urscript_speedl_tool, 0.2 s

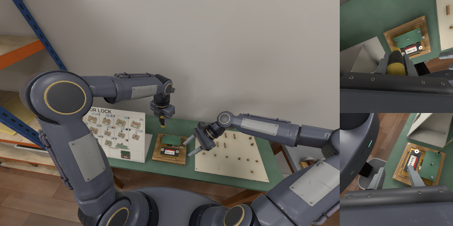R 91 574 286, -68 70 -21, -30 0 95, 52. L -35 513 408, -1 100 0, 82 1 -58, 31. Base. Camera 1590, 0 74 67, 100 0 0

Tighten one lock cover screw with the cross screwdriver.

speedl(in_tool([0.000, 0.000, 0.000, 0.00, 0.00, 0.00]), a=5) # right
rq_move(134) # right
speedl(in_tool([-0.001, -0.002, 0.000, 0.01, 0.01, 1.92]), a=5) # left
rq_move(255) # left
set_base([0.000, 0.000, 0.00])
